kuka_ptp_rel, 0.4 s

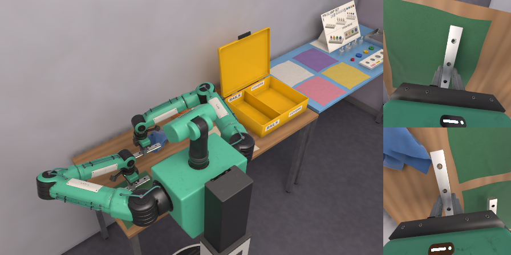R joints 93 20 -105 95 91 -76 -11, 574 -31 89, 1 -1 -100, -100 7 -1, 23. L joints 90 38 -110 123 78 -73 -3, 443 129 48, 1 -1 -100, 100 -1 1, 23. Torso joints 616. Base. Camera -689 591 1519, 59 -44 -67, -61 -79 -1

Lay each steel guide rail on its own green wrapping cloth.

R: PTP_REL {A1 -0.01, A2 0.28, A3 0.01, A4 0.84, A5 -0.22, A6 0.00, A7 0.59}
R: GRIP(0.0)
L: PTP_REL {A1 -0.21, A2 -0.01, A3 0.04, A4 0.19, A5 0.16, A6 -0.01, A7 0.46}
L: GRIP(0.1)
